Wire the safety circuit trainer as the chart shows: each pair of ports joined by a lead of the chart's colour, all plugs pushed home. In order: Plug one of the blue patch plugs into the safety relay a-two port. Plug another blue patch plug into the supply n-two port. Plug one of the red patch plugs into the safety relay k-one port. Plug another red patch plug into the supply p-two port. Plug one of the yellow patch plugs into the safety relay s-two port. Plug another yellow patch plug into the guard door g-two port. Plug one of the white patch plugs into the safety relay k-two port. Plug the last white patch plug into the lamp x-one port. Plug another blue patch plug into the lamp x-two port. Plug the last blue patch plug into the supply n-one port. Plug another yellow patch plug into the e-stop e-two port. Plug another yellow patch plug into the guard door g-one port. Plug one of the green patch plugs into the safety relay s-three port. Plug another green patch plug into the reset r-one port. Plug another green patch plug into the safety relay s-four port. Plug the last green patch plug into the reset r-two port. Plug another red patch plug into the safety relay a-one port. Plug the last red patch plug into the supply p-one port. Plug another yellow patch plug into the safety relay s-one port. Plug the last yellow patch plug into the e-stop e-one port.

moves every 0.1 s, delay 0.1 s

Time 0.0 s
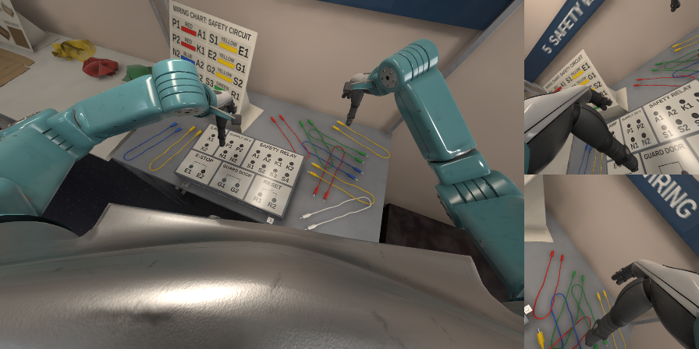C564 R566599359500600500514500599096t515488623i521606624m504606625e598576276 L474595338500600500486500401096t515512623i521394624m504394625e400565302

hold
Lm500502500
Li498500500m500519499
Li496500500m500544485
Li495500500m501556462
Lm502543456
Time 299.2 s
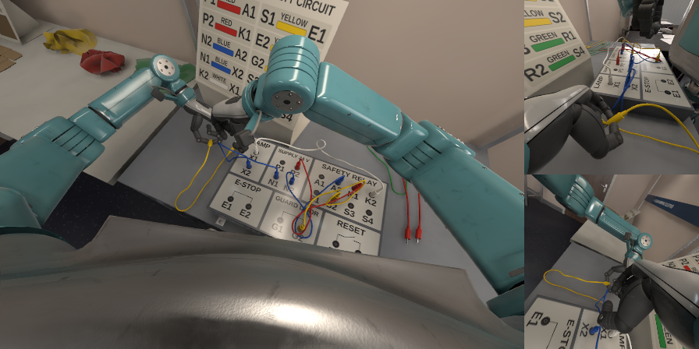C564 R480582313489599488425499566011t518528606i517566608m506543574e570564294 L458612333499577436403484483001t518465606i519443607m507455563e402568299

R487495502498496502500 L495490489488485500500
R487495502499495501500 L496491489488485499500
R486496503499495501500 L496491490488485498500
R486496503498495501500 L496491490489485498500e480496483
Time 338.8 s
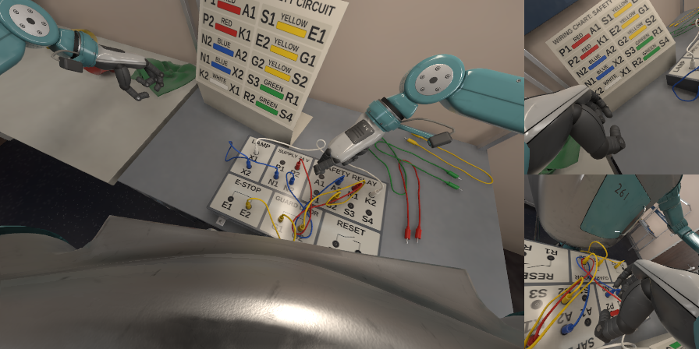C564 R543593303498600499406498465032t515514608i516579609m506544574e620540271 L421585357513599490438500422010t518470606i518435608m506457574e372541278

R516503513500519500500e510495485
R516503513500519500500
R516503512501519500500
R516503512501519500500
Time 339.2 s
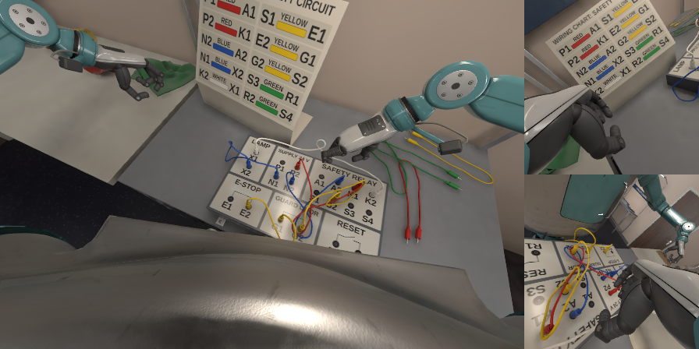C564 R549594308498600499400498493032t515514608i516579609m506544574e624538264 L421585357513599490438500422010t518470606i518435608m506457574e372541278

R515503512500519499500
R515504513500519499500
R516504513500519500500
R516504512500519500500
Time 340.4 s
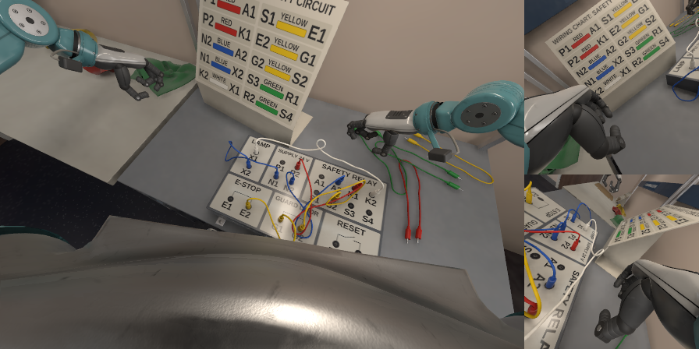C564 R570599324499600501429499571032t515514608i516579609m506544574e630537251 L421585357513599490438500422010t518470606i518435608m506457574e372541278

R516506512500520500500
R516505512500520500500
R516505512500519500500
R515506512500519500500
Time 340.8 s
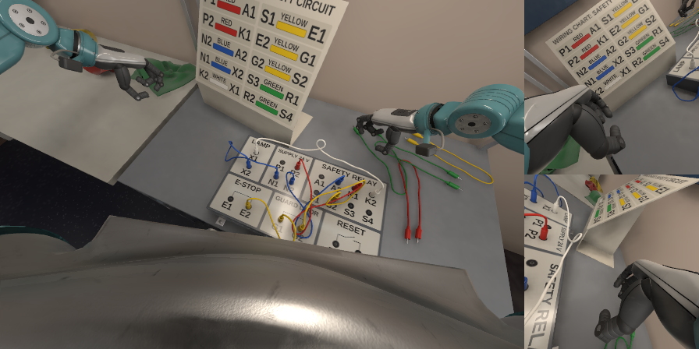C564 R576602329499600500453499588032t515514608i516579609m506544574e630538251 L421585357513599490438500422010t518470606i518435608m506457574e372541278

R515506512500519499500
R515505512500519499500
R515506511500519500500
R515506511501519500500
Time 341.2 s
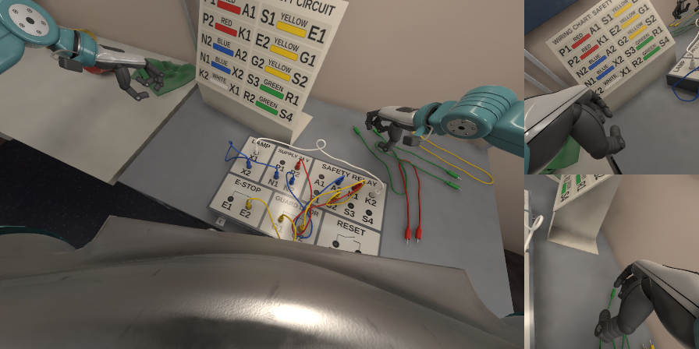C564 R583604334500600500479500598032t515514608i516579609m506544574e629539252 L421585357513599490438500422010t518470606i518435608m506457574e372541278

R515506511501519500500
R515507512500520500500
R515507512500520500500e495502512
R514507511500519499500
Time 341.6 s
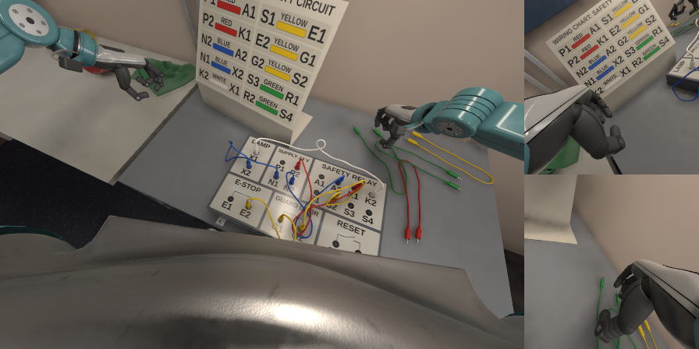C564 R590607339499600501508499600032t515514608i516579609m506544574e628542255 L421585357513599490438500422010t518470606i518435608m506457574e372541278

R515507511500519499500
R515507511500519500500
R514507511500519500500
R514508511500519500500
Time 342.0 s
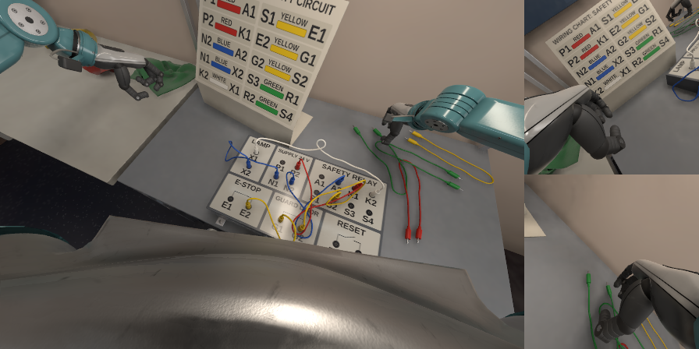C564 R596610344500600501536499593032t515514608i516579609m506544574e625543260 L421584357513599490438500422010t518470606i518435608m506457574e372541278

R514508511500519500500
R514508511500519500500
R514509511500519499500
R513509511500519499500
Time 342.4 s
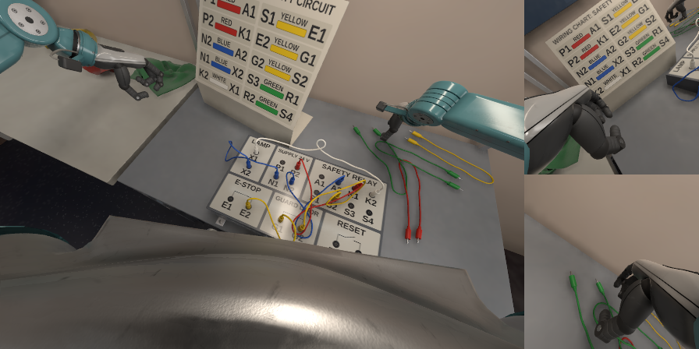C564 R602613349499600501561500579032t515514608i516579609m506544574e622546266 L421584357513599490438500422010t518470606i518435608m506457574e372541278

R513509511500519500500e486504517
R513510510500519500500
R512512510500519500500
R511514508500518500500
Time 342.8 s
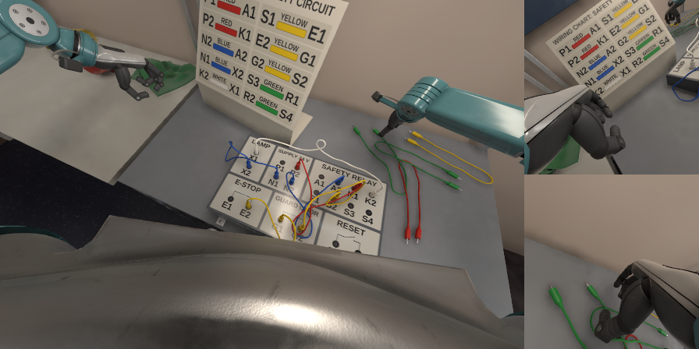C564 R608617354500600501581500559032t515514608i516579609m506544574e616549273 L421585357513599490438500422010t518470606i518435608m506457574e372541278

R507510506500514499500
R504507503500510499500
R501504501
R500502500
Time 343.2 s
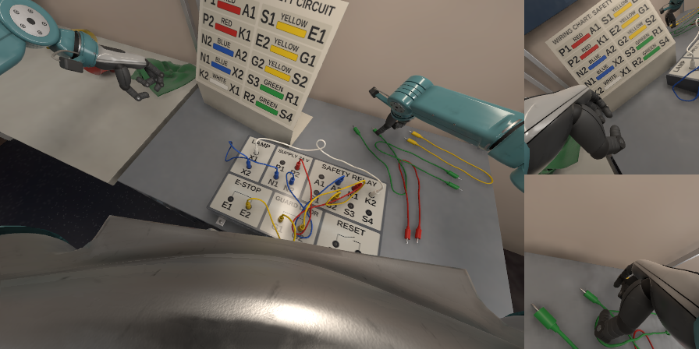C564 R611622356500600500591500540032t515514608i516579609m506544574e610552279 L421585357513599490438500422010t518470606i518435608m506457574e372541278

hold
hold
hold
R501500500500501500500
hold
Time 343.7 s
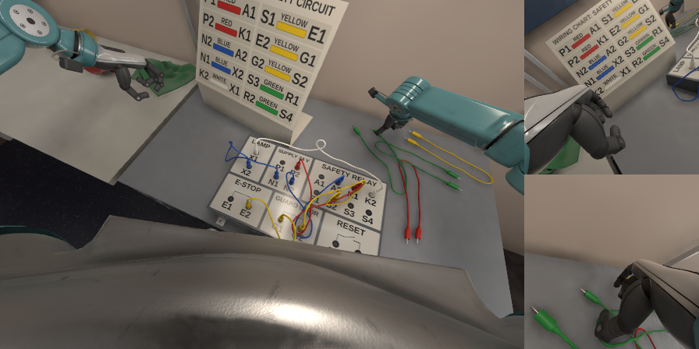C564 R611623356500600500592500539032t515514608i516579609m506544574e609553279 L421585357513599490438500422010t518470606i518435608m506457574e372541278

hold
hold
R499501501t501506499i501495499
Rt502511499i502489499
R499501501500499500500t502512498
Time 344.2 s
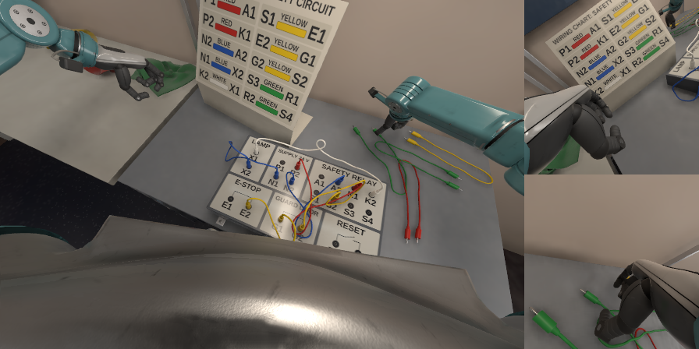C564 R611623356500600500592500539028t516517608i516576608m506544574e609553279 L421585357513599490438500422010t518470606i518435608m506457574e372541278

R499501502t501508499i500494499
R499503504500499500500t500507500i500495500
R498506506500498500500t499496500i500498499
R497511509500497500500t500499499i501493498m501500498
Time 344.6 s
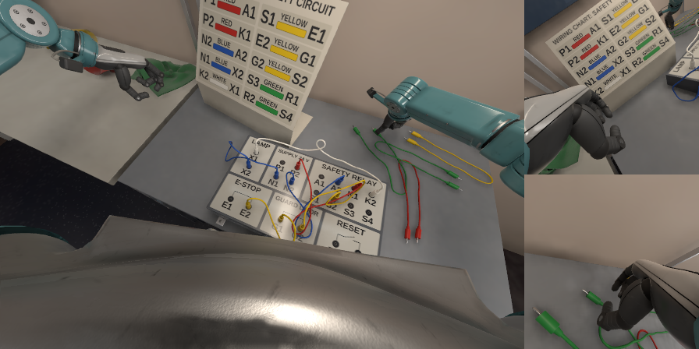C564 R611624358500600500592500540012t517528607i517567608m506543574e608553280 L421585357513599490438500422010t518470606i518435608m506457574e372541278

R496516511500497500500t500499500i500497500m501500500
R496517509500497500500t501503500
R498516505t501504500m500500501
R499512502t501504498i501496498m500500499
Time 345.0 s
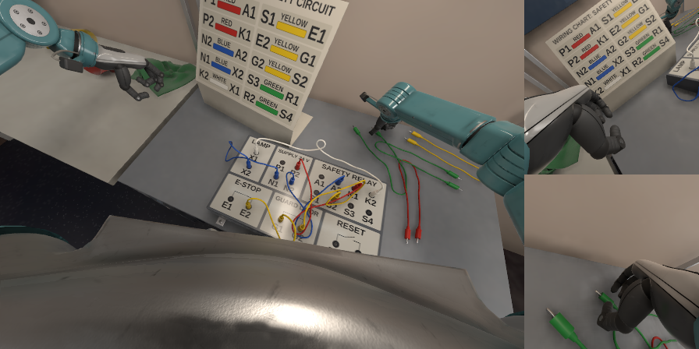C564 R609630361500600500590500544011t517527607i518564608m507543574e603557283 L421585357513599490438500422010t518470606i518435608m506457574e372541278

R499508501t500501500i500501500m499500500
R500504500t500501500i500501500
Rt500500501m500500501
hold
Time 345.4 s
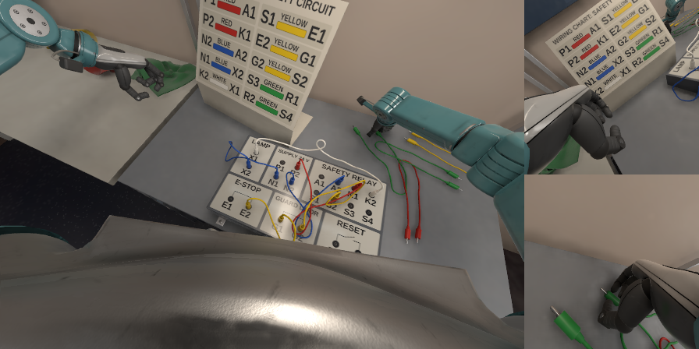C564 R609633362500600500590500544008t518530606i518564607m506543574e601559283 L421585357513599490438500422010t518470606i518435608m506457574e372541278

hold
R500501500t500505500i500496501
hold
Ri500495500
Ri501495500
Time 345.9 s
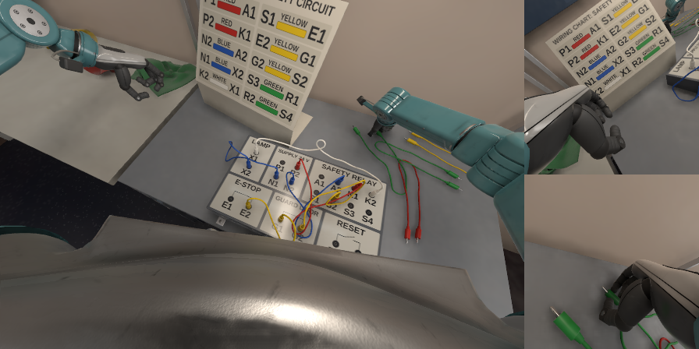C564 R609633362500600500590500544003t518534606i518561608m507543574e601559283 L421585357513599490438500422010t518470606i518435608m506457574e372541278

R500502500t500498500i500499500
R500501500t500499499i500498499m500500499
R499496500t500503497i500497498m500500497
R499489500t501506496i501495497
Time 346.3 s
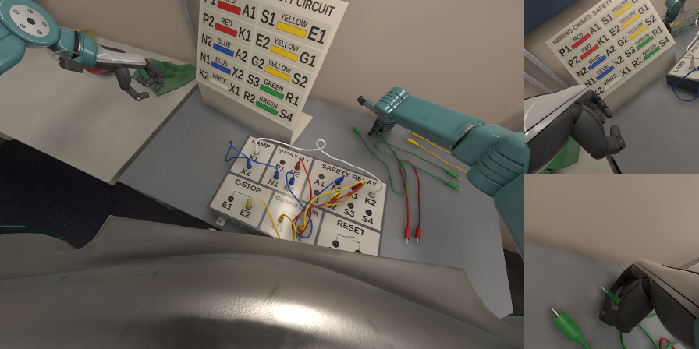C564 R609633362500600500590500544003t518533606i518559607m507543574e601559283 L421585357513599490438500422010t518470606i518435608m506457574e372541278

R501478500t501505497m500500497e510486499
R502469497t501506498i501494498m500500497
R502459491m500500497
R503452485m500500497
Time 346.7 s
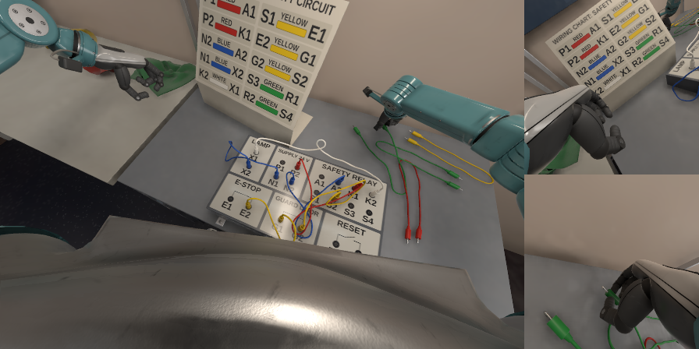C564 R609622361500600500590500544001t518535605i518558607m507543570e605553282 L421585357513599490438500422010t518470606i518435608m506457574e372541278

R505450478t500506498i501494498m500500497
R506452473499499500500m500500497e526475478
R506454471
R506455469499498500500t501507497i501493496m500500497
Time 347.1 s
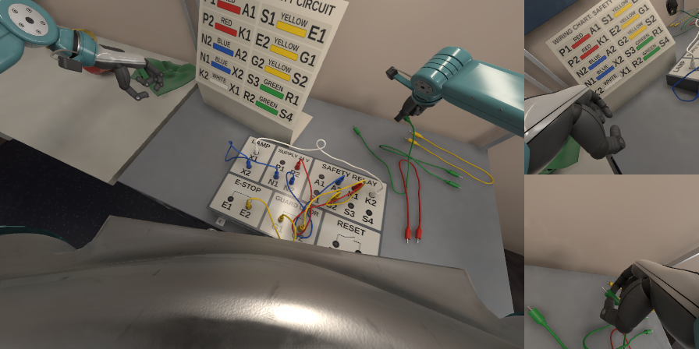C564 R611602351501600501589499545001t518535606i518558608m507543566e616544274 L421585357514599490438500422010t518470606i518435608m506457574e372541278

R506455469499496501500
R505455470499495501500
R504453472499492500500i501493497m500501499
R502451475499489500500
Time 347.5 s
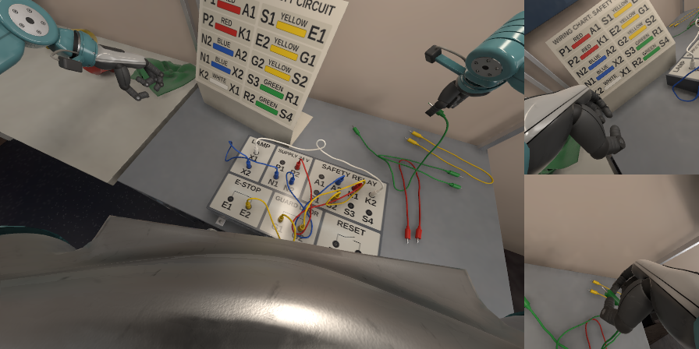C564 R613582338500600501586500550001t518535606i518557607m507543564e625536262 L421585357514599490438500422010t518470606i518435608m506457574e372541278

R500451481499486500500e509481478
R497451488499483499500
R494454495499481498500
R492457499499481498500
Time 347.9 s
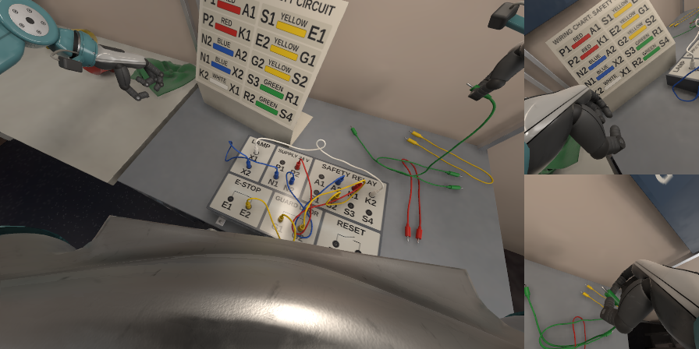C564 R613561331501600500573499568001t518535606i518557608m507544563e630529252 L421585357513599490438500422010t518470606i518435608m506457574e372541278

R491459501500481497500
R491460501500481496500
R491461500500482495500
R490460499501483494500
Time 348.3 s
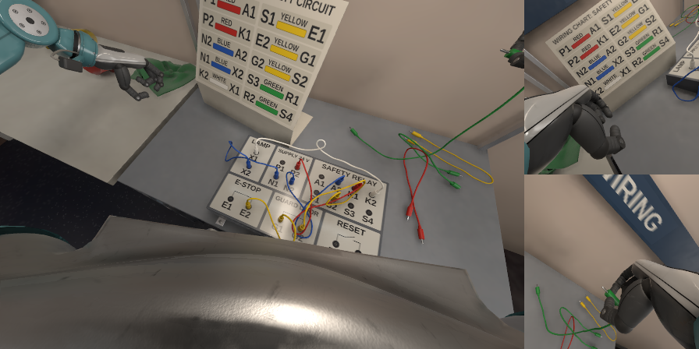C564 R609544331506600501551496586001t518535606i518557608m507544563e630524251 L421585357513599490438500422010t518470606i518435608m506457574e372541278

R491459498502484492500e497486502
R491459497503485491500e496484503
R491457497504486490500e496485503
R491454497505487490500e495484504
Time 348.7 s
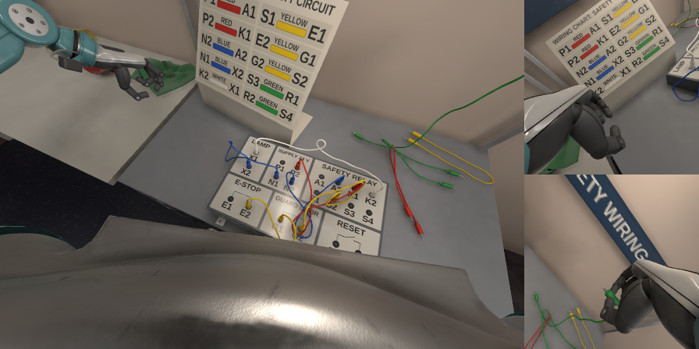C564 R606526330518598507529488595001t518535606i518557608m507544563e628519252 L421585357513599490438500422010t518470606i518435608m506457574e372541278

R492451497505489490500e493482506
R493448498505492491500e490478509
R493446499504494493500e487475511
R493446499504495495500
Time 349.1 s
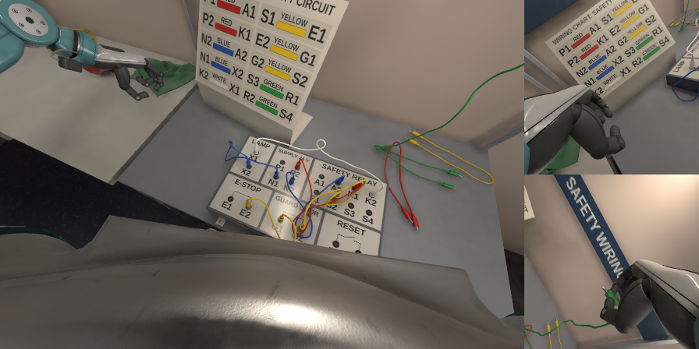C564 R603505330529594518512478597001t518535606i518557608m507544563e625511255 L421585357513599490438500422010t518470606i518435608m506457574e372541278

R495453499502497497500
R497460500501499498500
R498468500
R499476500501500499500
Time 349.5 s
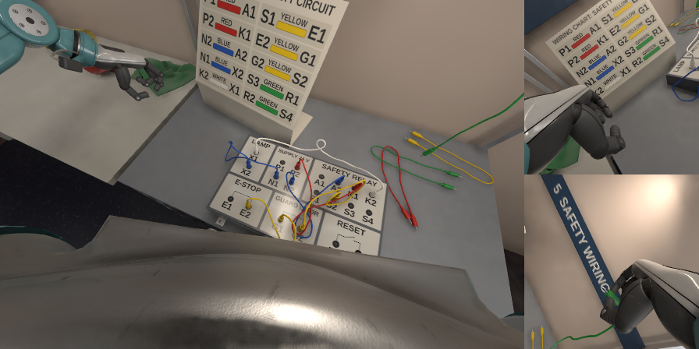C564 R601485330532592521507475597001t518535606i518557608m507544563e618500260 L421585357513599490438500422010t518470606i518435608m506457574e372541278

R499487500
R500495500
hold
hold
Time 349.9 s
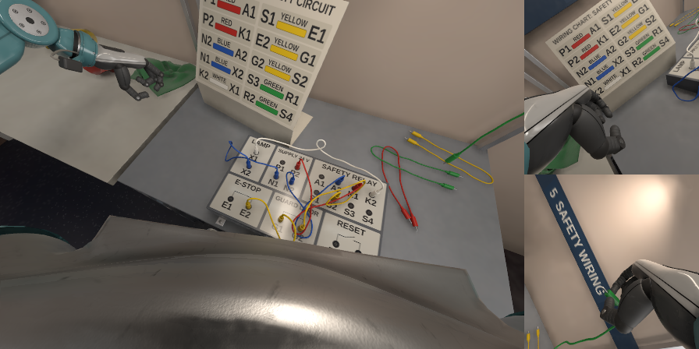C564 R601480330532592522507475596001t518535606i518557608m507544563e615496261 L421585357513599490438500422010t518470606i518435608m506457574e372541278

hold
hold
hold
hold
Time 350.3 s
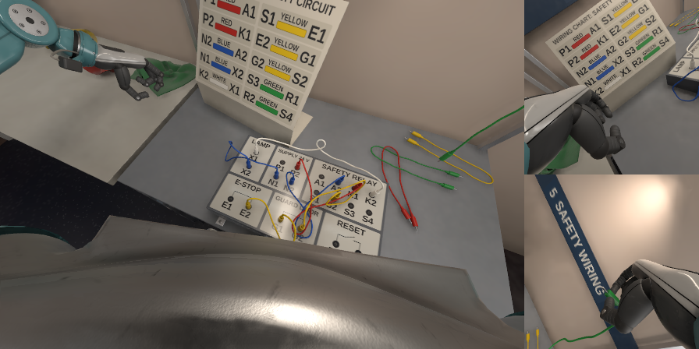C564 R601480330532592522507475596001t518535606i518557608m507544563e615496261 L421585357513599490438500422010t518470606i518435608m506457574e372541278

hold
hold
hold
hold
